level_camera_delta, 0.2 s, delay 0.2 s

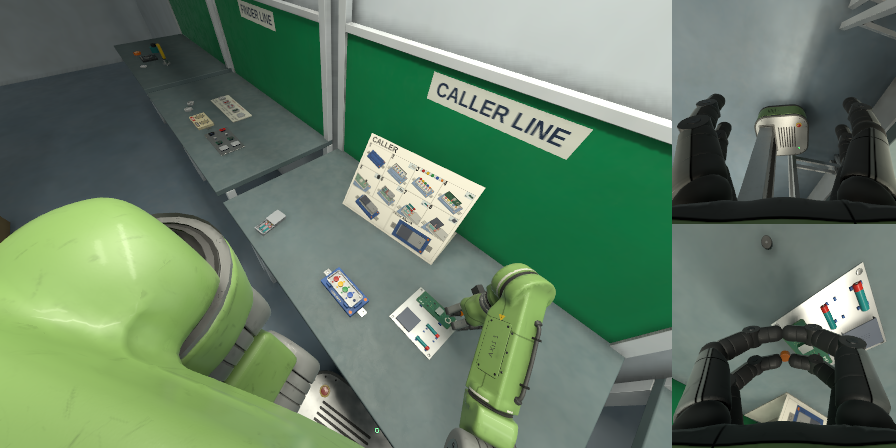R 348 678 203, 1 100 7, -100 1 -7, 0, tips 18 -8 130, 18 6 130, -18 12 131, -18 -10 131. L -492 650 261, 0 100 0, 61 0 79, 126, tips 18 74 147, 18 -74 147, -18 -74 147, -18 74 147. Base. Camera 746, 0 78 62, 100 0 0

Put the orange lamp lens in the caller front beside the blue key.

R400501522501474501501t500500500i500498500m500496498r500505498 L500500500500500500500 B500500500
